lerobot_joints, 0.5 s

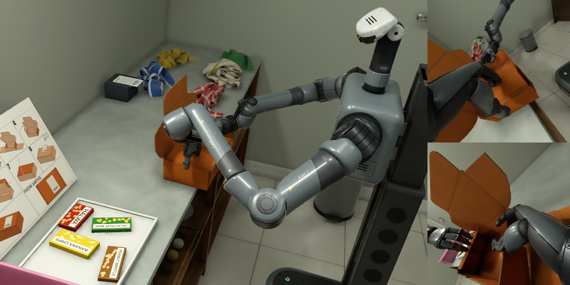R joints 23 60 -42 111 127 -10 24, 560 -58 877, -2 100 -7, 99 1 -14, 69, tips 17 32 121, 27 81 124, 6 153 101, -22 144 96. L joints 36 45 -20 103 92 -87 -46, 549 139 901, 1 -9 -100, 0 100 -9, 63, tips 17 -7 124, 27 -86 125, 6 -86 124, -16 -87 121. Torso joints 586. Base. Camera 193 1368 1723, 20 -84 -51, -95 -29 11
{"right_j1.pos": 22.9, "right_j2.pos": 59.5, "right_j3.pos": -41.6, "right_j4.pos": 110.5, "right_j5.pos": 127.4, "right_j6.pos": -9.8, "right_j7.pos": 24.5, "right_grip.pos": 71, "right_thumb_x.pos": 16.9, "right_thumb_y.pos": 31.9, "right_thumb_z.pos": 121.4, "right_index_x.pos": 26.7, "right_index_y.pos": 81.3, "right_index_z.pos": 123.9, "right_middle_x.pos": 5.6, "right_middle_y.pos": 152.6, "right_middle_z.pos": 101.3, "right_ring_x.pos": -21.9, "right_ring_y.pos": 144.4, "right_ring_z.pos": 96.4, "left_j1.pos": 36.0, "left_j2.pos": 45.1, "left_j3.pos": -20.3, "left_j4.pos": 102.7, "left_j5.pos": 91.5, "left_j6.pos": -86.5, "left_j7.pos": -46.3, "left_grip.pos": 65, "left_thumb_x.pos": 17.2, "left_thumb_y.pos": -7.0, "left_thumb_z.pos": 123.5, "left_index_x.pos": 27.1, "left_index_y.pos": -85.8, "left_index_z.pos": 124.7, "left_middle_x.pos": 5.6, "left_middle_y.pos": -86.5, "left_middle_z.pos": 124.2, "left_ring_x.pos": -16.2, "left_ring_y.pos": -86.8, "left_ring_z.pos": 121.5, "t1.pos": 585.5, "forward.pos": 0.0, "left.pos": 0.0, "turn_left.pos": 0.0}

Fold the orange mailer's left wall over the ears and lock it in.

{"right_j1.pos": 21.9, "right_j2.pos": 58.5, "right_j3.pos": -40.9, "right_j4.pos": 109.8, "right_j5.pos": 127.3, "right_j6.pos": -10.6, "right_j7.pos": 23.7, "right_grip.pos": 73, "right_thumb_x.pos": 13.3, "right_thumb_y.pos": 31.3, "right_thumb_z.pos": 121.0, "right_index_x.pos": 26.7, "right_index_y.pos": 82.0, "right_index_z.pos": 123.9, "right_middle_x.pos": 5.6, "right_middle_y.pos": 152.6, "right_middle_z.pos": 101.3, "right_ring_x.pos": -21.5, "right_ring_y.pos": 144.3, "right_ring_z.pos": 96.6, "left_j1.pos": 36.0, "left_j2.pos": 45.0, "left_j3.pos": -20.4, "left_j4.pos": 102.5, "left_j5.pos": 91.4, "left_j6.pos": -86.5, "left_j7.pos": -46.4, "left_grip.pos": 65, "left_thumb_x.pos": 17.1, "left_thumb_y.pos": -7.0, "left_thumb_z.pos": 123.5, "left_index_x.pos": 27.3, "left_index_y.pos": -86.2, "left_index_z.pos": 124.7, "left_middle_x.pos": 5.6, "left_middle_y.pos": -86.6, "left_middle_z.pos": 124.8, "left_ring_x.pos": -16.1, "left_ring_y.pos": -86.6, "left_ring_z.pos": 121.5, "t1.pos": 585.1, "forward.pos": -0.1, "left.pos": 0.0, "turn_left.pos": 0.0}
